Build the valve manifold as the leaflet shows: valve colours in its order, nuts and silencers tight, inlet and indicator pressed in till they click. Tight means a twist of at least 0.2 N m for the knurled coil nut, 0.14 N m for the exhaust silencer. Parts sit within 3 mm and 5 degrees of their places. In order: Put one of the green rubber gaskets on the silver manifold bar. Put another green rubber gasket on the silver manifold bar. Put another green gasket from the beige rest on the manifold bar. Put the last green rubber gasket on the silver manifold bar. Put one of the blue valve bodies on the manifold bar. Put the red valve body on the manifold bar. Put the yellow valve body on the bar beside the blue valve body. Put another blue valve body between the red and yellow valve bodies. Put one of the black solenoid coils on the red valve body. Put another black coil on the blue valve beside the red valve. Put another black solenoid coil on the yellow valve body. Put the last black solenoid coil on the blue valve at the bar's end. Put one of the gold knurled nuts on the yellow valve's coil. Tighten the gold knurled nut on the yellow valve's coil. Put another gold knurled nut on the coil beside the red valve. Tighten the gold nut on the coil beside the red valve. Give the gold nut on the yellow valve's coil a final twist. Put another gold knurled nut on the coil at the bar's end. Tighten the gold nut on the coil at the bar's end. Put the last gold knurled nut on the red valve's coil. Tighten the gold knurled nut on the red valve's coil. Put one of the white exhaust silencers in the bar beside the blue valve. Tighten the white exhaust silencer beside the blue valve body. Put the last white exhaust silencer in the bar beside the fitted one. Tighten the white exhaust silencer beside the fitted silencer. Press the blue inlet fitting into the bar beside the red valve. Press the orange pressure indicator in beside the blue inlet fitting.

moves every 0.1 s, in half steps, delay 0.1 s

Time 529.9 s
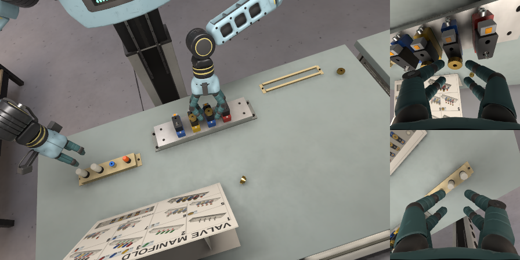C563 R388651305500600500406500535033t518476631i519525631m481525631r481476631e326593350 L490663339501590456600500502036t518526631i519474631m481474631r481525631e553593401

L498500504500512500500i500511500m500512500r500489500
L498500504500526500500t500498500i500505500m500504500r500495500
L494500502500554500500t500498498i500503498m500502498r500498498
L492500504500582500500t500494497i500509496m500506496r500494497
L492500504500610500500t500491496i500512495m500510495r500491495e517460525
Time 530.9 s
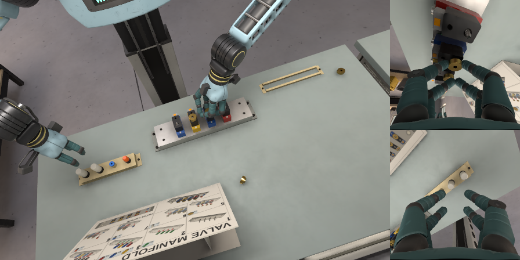C563 R388651305500600500406500535033t518476631i519525631m481525631r481476631e326593350 L487663341462591481545500411019t519518630i519482630m481494627r481507627e556584405

L495498514500640502500
L497498516502642502500
L499498516500642500500
L501498516500642500500
L503498516500640500500e442500416
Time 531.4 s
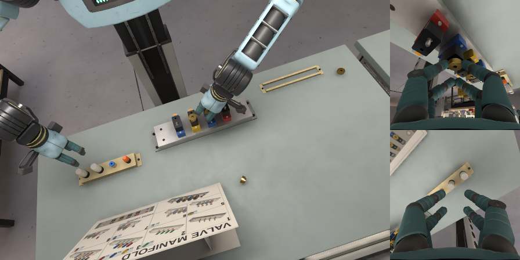C563 R388651305500600500406500535033t518476631i519525631m481525631r481476631e326593350 L487663344461590519455500411019t519518630i519482630m481493627r481507627e550585392

L505498514502640498500
L509498512502640498500
L509498512500642496500
L510498508500642498500
L512498505500642498500
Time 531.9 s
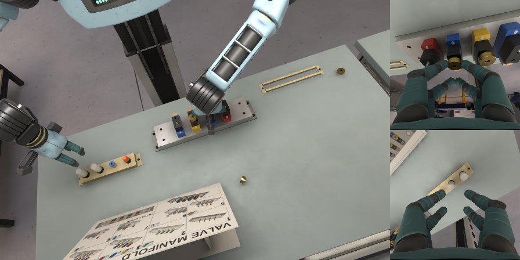C563 R388651305500600500406500535033t518476631i519525631m481525631r481476631e326593350 L490663346501590543400499503019t519517630i519481630m481493627r481507627e538585376

L512498503502640498500t500492498i500514495
L512500501500640496500e467474471
L510500498500642496500
L510500496500642498500
L508500494500642498500
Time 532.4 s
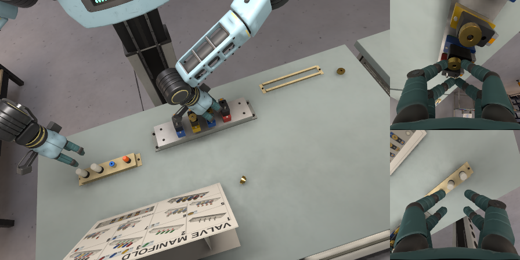C563 R387651305500600500406500535033t518476631i519525631m481525631r481476631e326592350 L492663344538590521451500587019t519517630i519481631m481493627r481507627e531580370

L506498494500640498500
L504498492500640498500
L502498492500632500500
L500498494500596500500
hold
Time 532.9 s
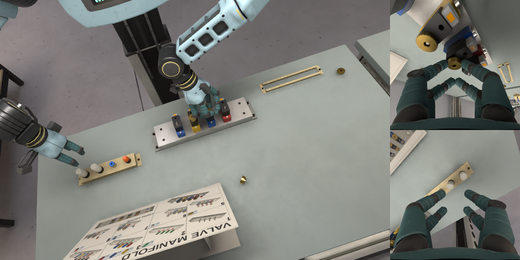C563 R388651305500600500406500535033t518476631i519525631m481525631r481476631e326593350 L493663342538590480547500588019t519517631i519481631m481493627r481507627e533573371

L502500500i501514495
Li501514495
Li501514495
Lt499494498i501511496
L502498500498498500500t500498499i500504499m500501500r500499500
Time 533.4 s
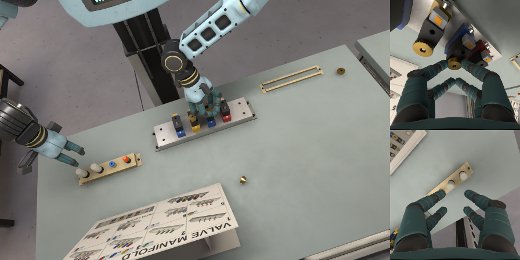C563 R388651305500600500406500535033t518476631i519525631m481525631r481476631e326593350 L492663341535590475559499581019t519517631i519481631m481493627r481507627e534571372

L504498502498490500500t500501500i500499500m500499500r500501500
L504498504498452500500t500503500i500497500m500497500r500503500
L506496508498412500500t500505500i500495500m500495500r500505500
L503496512498380500500t500508500i500492500m500486502r500513502
L501496514498366500500i500495500m500486503r500513503
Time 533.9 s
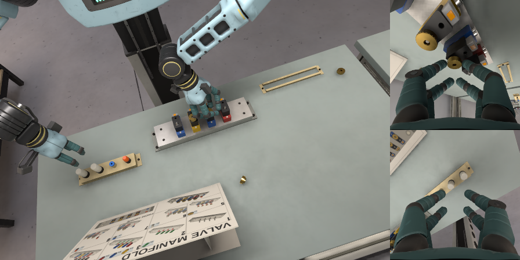C563 R388651305500600500406500535033t518476631i519525631m481525631r481476631e326593350 L493663342541590487531500595028t519522631i519477631m481490627r481511627e533573371

L499498514498362500500t500503500i500498500m500488503r500512503
L499500514500360500500m500492502
L497500514500362500500r500504501
L495500512500362500500
L492500510500362500500e523522521
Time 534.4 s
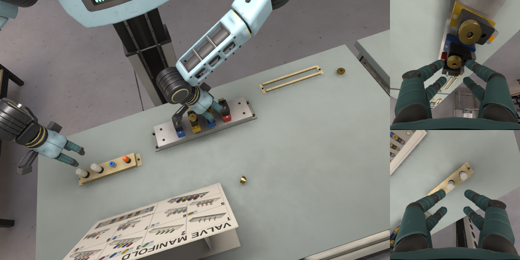C563 R388651305500600500406500535033t518476631i519525631m481525631r481476631e326593350 L492663345533590529435500576036t519526631i519473631m481475631r481525631e531581370

L490500506498362500500r500501500e531514527
L490500504498362500500
L490500502498360500500
L492498500500360502500
L492500500500360502500
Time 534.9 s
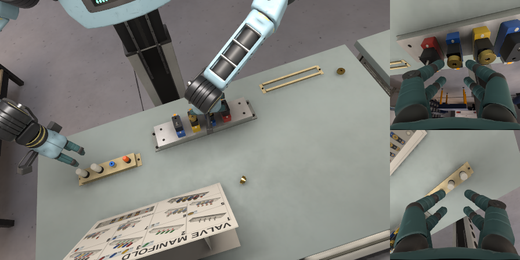C563 R388651305500600500406500535033t518476631i519525631m481525631r481476631e326593350 L489663346493590542401501483036t519526631i519473631m481474631r481526631e538585376

L494498496500362502500
L494500494500362502500e553496576
L496498492498360502500
L496500492498360500500
L498498492498360502500
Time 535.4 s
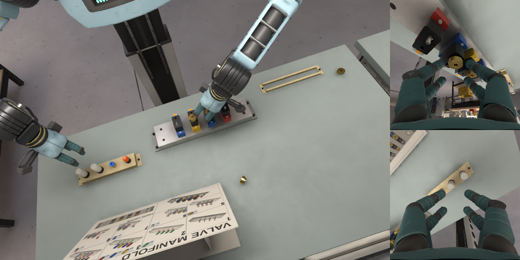C563 R388651305500600500406500535033t518476631i519525631m481525631r481476631e326593350 L487663344460590515464500407036t519526631i519473631m481474631r481526631e550585391

L500498492498362502500
L502498492498362502500
L504498494500362502500
L504500496500360504500
L506502496498360502500e496530502
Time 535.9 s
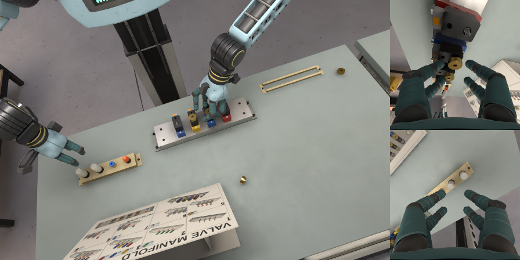C563 R388651305500600500406500535033t518476631i519525631m481525631r481476631e326593350 L488663341467591474561500421036t519526631i519473631m481474631r481526631e556584405

L508502496496358502500
L508500496496366500500e476544459
L508498496496404500500
L504498498498448500500
hold
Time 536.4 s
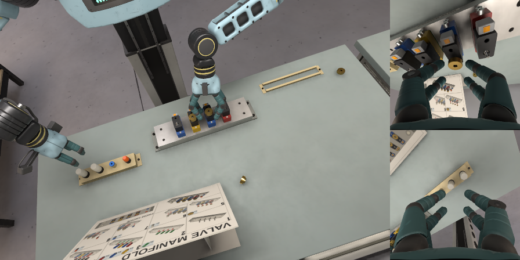C563 R388651305500600500406500535033t518476631i519525631m481525631r481476631e326593350 L490663339499590456600500499036t519526631i519473631m481474631r481526631e553592402

hold
hold
L500498504t499495500i500505500m500505500r500495500
L500498504500504498500t499489500i500511500m500511500r500489500
L500498504500512498500t500489500i500512500m500511500r500489500
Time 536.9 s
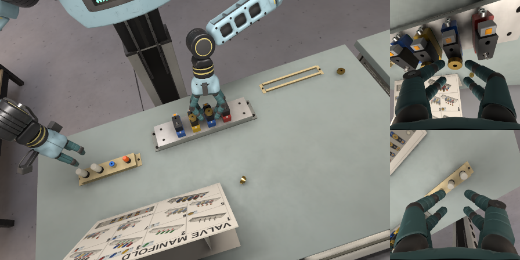C563 R388651305500600500406500535033t518476631i519525631m481525631r481476631e326593350 L490663340501590456600500502031t519523631i519476631m481477631r481523631e553593401

L498498504500526500500t500495500i500505500m500505500r500495500
L496500504500554500500t500499499i500504498m500502499r500498499
L492500504500582500500t500495497i500510496m500506497r500494497
L492500504500610500500t500492496i500513494m500510495r500490495e517456523
L490498506500626500500i500511496
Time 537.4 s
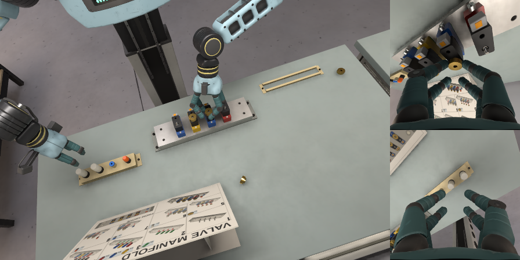C563 R388651305500600500406500535033t518476631i519525631m481525631r481476631e326593350 L489663340487590459595499468020t519519630i519482630m481487629r481513629e555590405

L492498508500636500500t500489497i500512496m500507498r500493498
L492498508500638500500
L492498510500640500500r500498500
L493496512500640502500t500490497i500512496
L495498514500642502500
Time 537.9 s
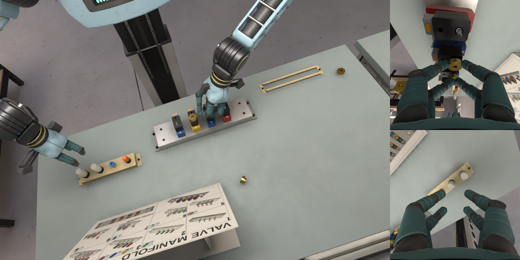C563 R388651305500600500406500535033t518476631i519525631m481525631r481476631e326593350 L487663342460591489525499403019t519518630i519483630m481493627r481507627e555583403

L497498516502642502500
L499498516502640500500
L501498516502640500500e448502416
L503498516500640500500e442498416
L505498516500642500500
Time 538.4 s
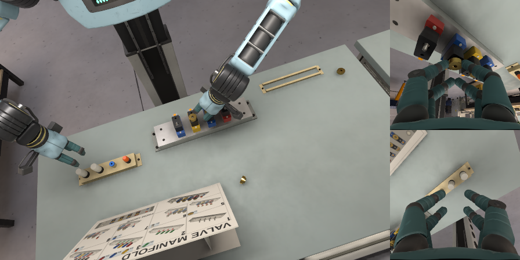C563 R388651305500600500406500535033t518476631i519525631m481525631r481476631e326593350 L488663345469590530430500428019t519518630i519483630m481493627r481507627e548585388

L507498514500642498500
L509500512502642498500
L510500510502642496500
L510498508502640496500t499491497i501514495
L512498505500640496500e458480464
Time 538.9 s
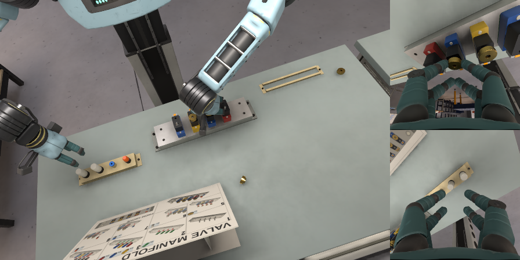C563 R388651305500600500406500535033t518476631i519525631m481525631r481476631e326593350 L490663346510590542403499523019t519517630i519481631m481493627r481507627e536583374

L512500501500640498500
L512500499500642498500
L510500498500642498500i501515495
L508498496500642498500i501515495
L506498494500640498500i501515495
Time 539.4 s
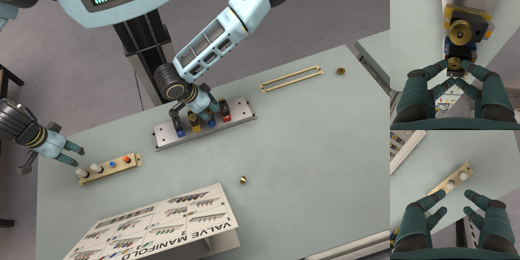C563 R387651305500600500406500535033t518476631i519525631m481525631r481476631e326593350 L493663344541590513470500595019t519517630i519481631m481493627r481507627e530579369

L504500492500640498500i502515494
L502500492500634498500i502516494
L502498496500596498500i502515495
Li502515495
Li502515495
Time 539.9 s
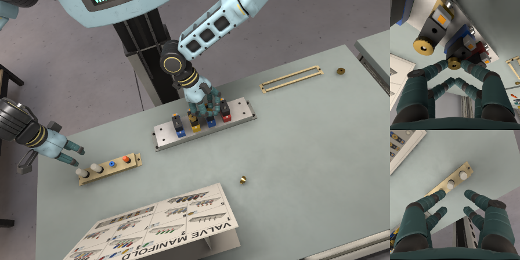C563 R388651305500600500406500535033t518476631i519525631m481525631r481476631e326593350 L492663341536590476556500583019t519517630i519481631m481493627r481507627e534571372

Lt500493498i502515494
Li502516494
L502500502500500500500i502516494
Li502515495
Li502515495
Li502515494
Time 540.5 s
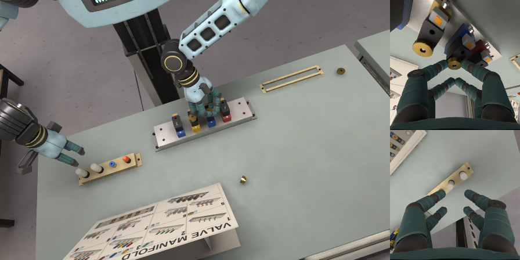C563 R388651305500600500406500535033t518476631i519525631m481525631r481476631e326593350 L492663341536590475559499581019t519517630i519481631m481493627r481507627e534571372

Lt499493498i502513495m500502499
L502498502498498500500t500497499i501506498m500501499r500499499
L504498502498494500500t500501500i500499500m500499500r500501500
L506498504498462500500t500503500i500497500m500497500r500503500
L506496508498420500500t500505500i500495500m500495501r500505501
L504496510498384500500t500508500i500492500m500487502r500513502
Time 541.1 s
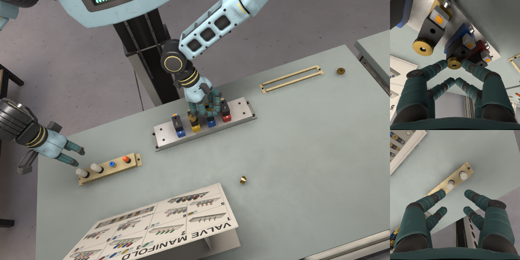C563 R388651305500600500406500535033t518476631i519525631m481525631r481476631e326593350 L493663341537590477554499584023t519519630i519479631m481492627r481508627e534571372

L501498514498368500500t500505501m500486503r500514503
L499498514498362500500t500503500i500498500m500488502r500512502
L497500514498362500500t500501500i500501500m500492502r500507502
L497500514500362500500r500504501
L495500512500362500500
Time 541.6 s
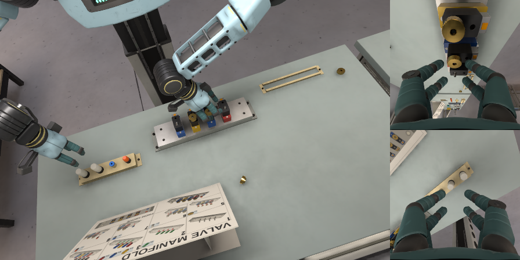C563 R388651305500600500406500535033t518476631i519525631m481525631r481476631e326593350 L493663344541590515465500594036t519526631i519473631m481477630r481523630e531579369

L494500510500360500500
L492500508498360500500m500499500r500501500e531514527
L492500506498362500500
L490498504498362502500
L490498500498362502500
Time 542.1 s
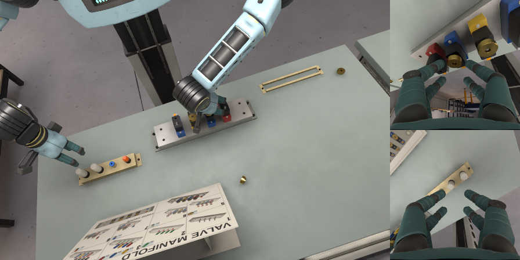C563 R388651305500600500406500535033t518476631i519525631m481525631r481476631e326593350 L490663346508590543402501518036t519526631i519474631m481474631r481525631e535584374

L490500498500360502500
L492500496500360502500
L494500496500360502500
L496498494498362502500e552492580
L496498492498362500500
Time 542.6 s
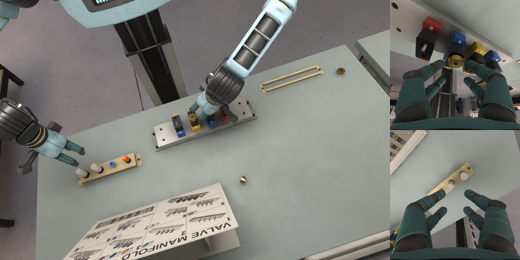C563 R388651305500600500406500535033t518476631i519525631m481525631r481476631e326593350 L487663345468590529434500425036t519526631i519474631m481474631r481526631e547586388

L498498492498362502500
L500500492498360502500
L502498492498360502500
L502498494500360502500
L504498494498360504500
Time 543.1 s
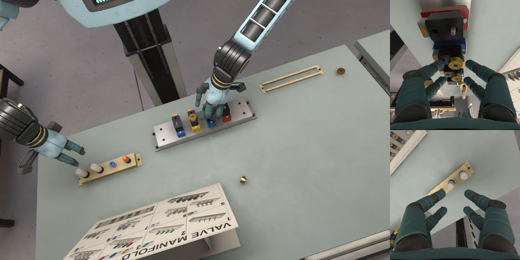C563 R388651305500600500406500535033t518476631i519525631m481525631r481476631e326593350 L487663342460591486531499405036t519526631i519474631m481474631r481526631e555584403

L506502494498360502500
L508502496498360502500e487540485
L508500496496362502500e478544463
L508498498496396500500
L504498498496440500500
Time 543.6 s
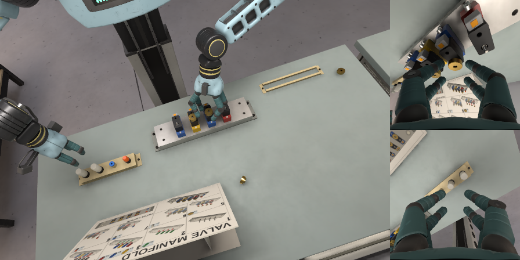C563 R388651305500600500406500535033t518476631i519525631m481525631r481476631e326593350 L489663340490590459597500476036t519526631i519474631m481474631r481526631e555590404

hold
hold
hold
Lt500497500i500503500m500503500r500497500
L500500504502504498500t500489500i500512500m500512500r500489500
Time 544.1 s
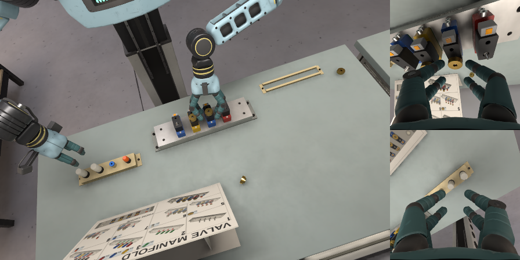C563 R388651305500600500406500535033t518476631i519525631m481525631r481476631e326593350 L490663340501590456600500502036t519526631i519474631m481474631r481526631e553593401

L500500502502512498500t500489500i500512500m500512500r500489500
L498500502502526500500i500508500m500508500
L496500502500554500500t500498499i500504498m500503498r500498499
L494500504500582500500t500495497i500510495m500506496r500494497
L492500506500610500500t500492496i500514494m500510495r500491495e517458525
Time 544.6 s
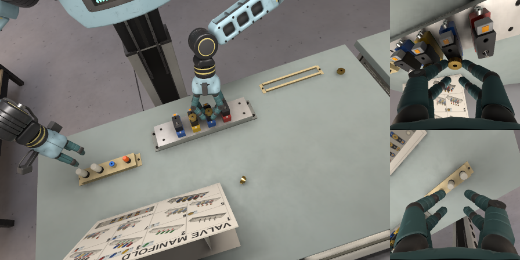C563 R388651305500600500406500535033t518476631i519525631m481525631r481476631e326593350 L490663340495590457599499488021t519519632i519481632m481485631r481515631e554591403

L492500506500626500500i500513495
L492498508500634500500t500490497i500514495m500507498r500493498
L492498510500638500500m500503499
L494498510500640500500r500497500
L495496512500640502500
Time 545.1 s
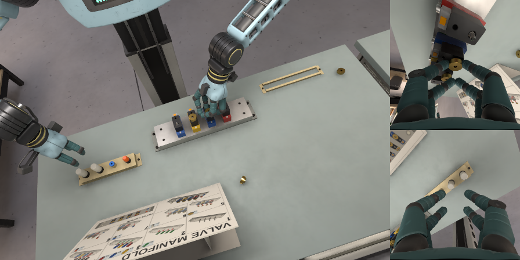C563 R388651305500600500406500535033t518476631i519525631m481525631r481476631e326593350 L488664341465591477554499416019t519518630i519483630m481494627r481507627e556583405

L497496514500640502500
L497498516502640502500
L499498516502642502500e452506414
L501498516502642500500e448502416
L503498516500642500500e440500415
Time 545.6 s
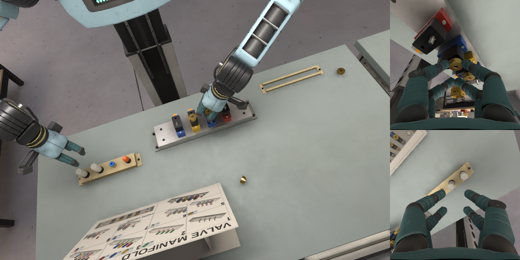C563 R388651305500600500406500535033t518476631i519525631m481525631r481476631e326593350 L487664344460591515465500406019t519518630i519483630m481493627r481507627e550584391

L505498514500640500500
L507498512500640498500
L509498512502640498500
L510498510502642498500
L510500508502642498500
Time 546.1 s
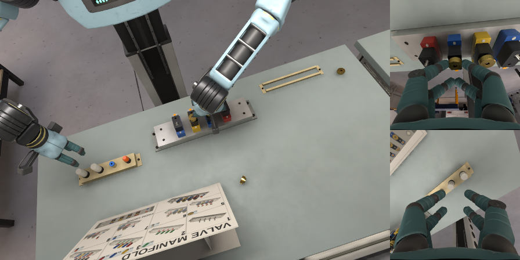C563 R388651305500600500406500535033t518476631i519525631m481525631r481476631e326593350 L490663346496590543400500492019t520518630i519483631m481493627r481507627e538584376

L512500503500642498500e460482466
L512500501500640498500e467474471
L512498499500640498500
L510498498500640498500
L508500496500642498500
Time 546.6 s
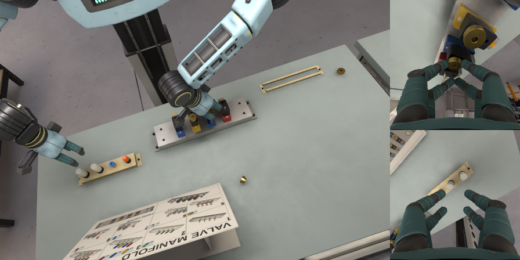C563 R387651305500600500406500535033t518476631i519525631m481525631r481476631e326593350 L492663345535590525442500581019t520517630i519481631m481493627r481507627e530580369

L506500494500642498500
L504500494500642500500
L502498494500634500500
L502498496500594500500t499492498i501516495
L502498498500550500500i501516494
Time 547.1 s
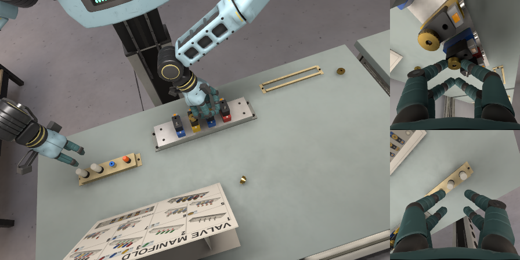C563 R387651305500600500406500535033t518476631i519525631m481525631r481476631e326593350 L493663342540590483540500592019t520517630i519481631m481493627r481507627e533572371

L502500500500518500500t499493498i501517494
Li501517494
Li501517494
L502500502498500500500t499494498i501513495r500498499
L502500502498498500500t500498500i500504499m500501500r500499500
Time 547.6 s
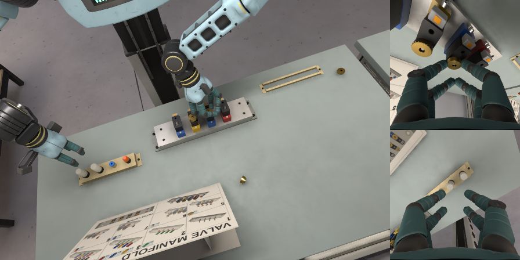C563 R388651305500600500406500535033t518476631i519525631m481525631r481476631e326593350 L493663341536590475559499581020t519517630i519480631m481493627r481507627e534570372

L502500504498488500500t500501500i500499500m500499500r500501500
L502498506498452500500t500503500i500497500m500497500r500503500
L504496510498410500500t500505500i500495500m500495500r500505500
L503496512498376500500t500509500i500492499m500487502r500514502
L501498514498362500500t500506500i500495500m500486503r500514503
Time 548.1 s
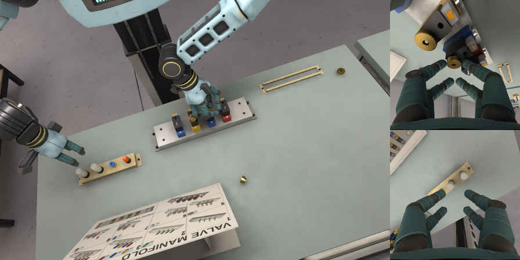C563 R388651305500600500406500535033t518476631i519525631m481525631r481476631e326593350 L493663342542590487530500595029t519521631i519476631m481489627r481511628e532573371

L499500514500358500500i500499500m500488503r500512503
L497502514500358500500m500492502r500507502
L495502514500356500500r500504501e506530508
L495502512498364500500e515524513
L496500508498404500500r500502500e515510511
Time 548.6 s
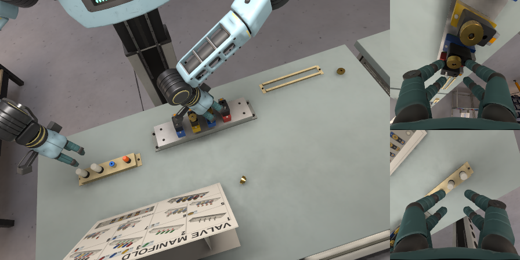C563 R388651305500600500406500535033t518476631i519525631m481525631r481476631e326593350 L492663345532590530432500573036t519526631i519474631m481475631r481525631e531581370

L500500504498450500500e510504508
hold
hold
hold
L500500500
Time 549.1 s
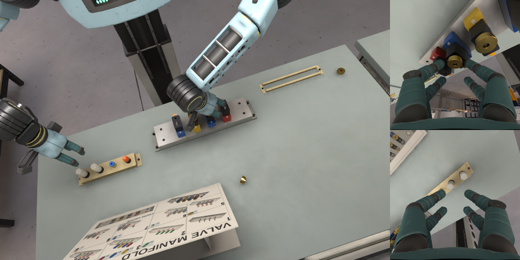C563 R388651305500600500406500535033t518476631i519525631m481525631r481476631e326593350 L492663346521590538412501548036t519526631i519474631m481475631r481526631e533582371

hold
L500500500
hold
L500500502500500502500
hold
hold
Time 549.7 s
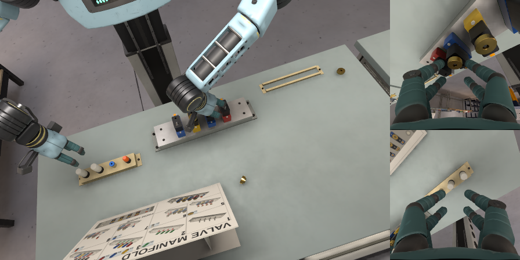C563 R388651305500600500406500535033t518476631i519525631m481525631r481476631e326593350 L491663346521590538412501548036t519526631i519474631m481475631r481526631e532582371

Lt499495500i500506500m500505500r500494500
Lt499489500i500513500m500511500r500488500
Lt500489500i500513500m500511500r500488500
Lt500499500i500504499m500503500r500497499
Lt500492496i500515493m500512495r500488494
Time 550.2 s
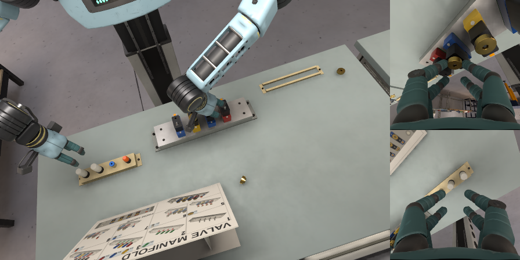C563 R388651305500600500406500535033t518476631i519525631m481525631r481476631e326593350 L491664346521590538412500548021t518518631i519481632m481483631r481517631e532582371

Lt500484492i500528485m500523488r500477488
Lt500479490i500533481m500527484r500473484
Li500532482m500518489r500482489
Lt500478490i500534481m500519488r500481489
Lm500519489
hold
L500498502500500500500
L500498502500508500500
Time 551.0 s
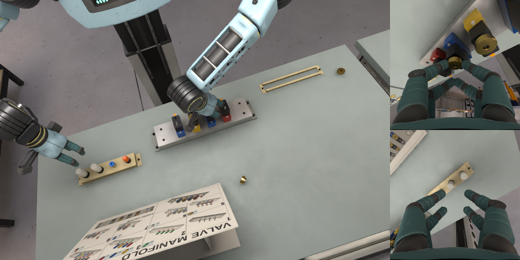C563 R388651305500600500406500535033t518476631i519525631m481525631r481476631e326593350 L492664346521590538412500548019t518517630i519483631m481495626r481505626e532582371

L502498500500540500500
L504498498500578500500
L506498496500608500500
L506498494500614500500
L504498496500584500500
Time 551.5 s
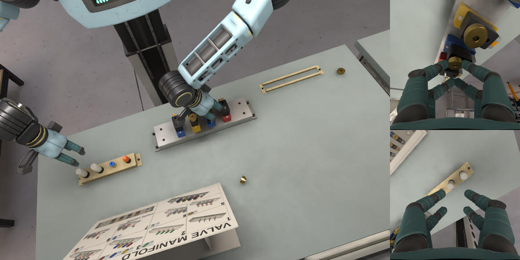C563 R388651305500600500406500535033t518476631i519525631m481525631r481476631e326593350 L493664345533590529434500576018t519517630i519483631m481495626r481505626e531581370

hold
L500498500
hold
hold
L500498498500550500500
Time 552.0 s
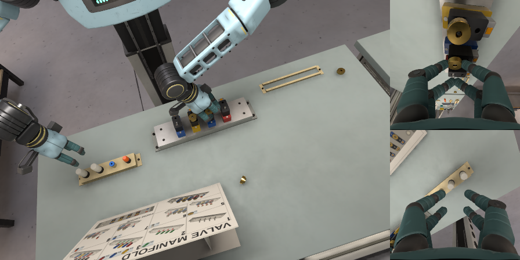C563 R388651305500600500406500535033t518476631i519525631m481525631r481476631e326593350 L493664344541590515466500594018t519517630i519482631m481495626r481505626e530579369

L500498494500590500500
L500498494500588500500
L500498498500552500500
hold
hold
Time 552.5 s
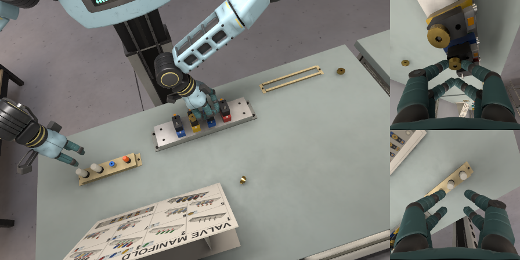C563 R387651305500600500406500535033t518476631i519525631m481525631r481476631e326593350 L493664342544590496509500600017t519517630i519483631m481495626r481505626e530576369

hold
L504500502
hold
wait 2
L504498502500496500500t499482493i501529485m500517490r500484491
L506498502500494500500t500492497i500513495m500507496r500493496
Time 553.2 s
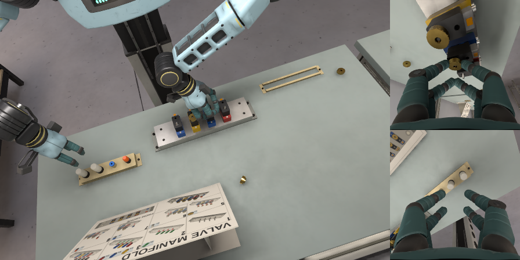C563 R388651305500600500406500535033t518476631i519525631m481525631r481476631e326593350 L493664342543590496510500600017t519517630i519483631m481495626r481505626e531576369

Lt500501500i500499500m500499500r500501500
L506500502500494500500t500503500i500497500m500497500r500503500
Lt500504500i500496500m500496500r500504500
L504500504t500507500i500492500m500488502r500513502
Lt499508501m500486504r500515504
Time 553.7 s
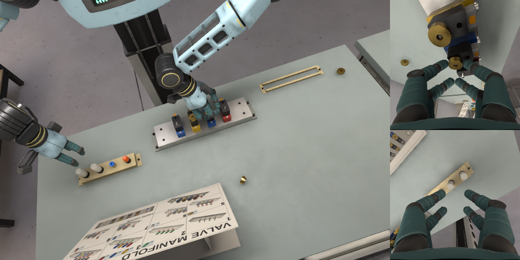C563 R388651305500600500406500535033t518476631i519525631m481525631r481476631e326593350 L493664342543590498506500600026t519522630i519480631m481491627r481509626e531576369

Lt499504501i500496500m500487504r500513504
Lt500500501m500491502r500509503
Lr500505501
Lt500499500
Lt500489500i500512500m500511500r500488500
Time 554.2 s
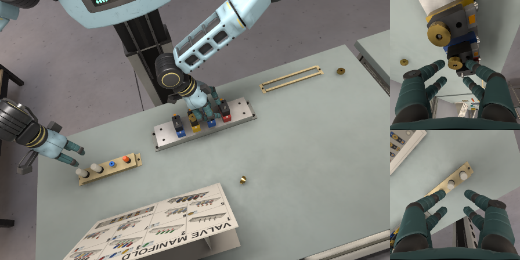C563 R388651305500600500406500535033t518476631i519525631m481525631r481476631e326593350 L493664342543590498506499600035t519526631i519474631m481475631r481525631e531576369

Lt500488500m500511500r500489500
Lt500488500i500511500m500511500r500489500
Lt500494497i500510496m500508497r500492497
Lt500484492i500526487m500520489r500479489
Lt500476486i500538476m500530480r500470479
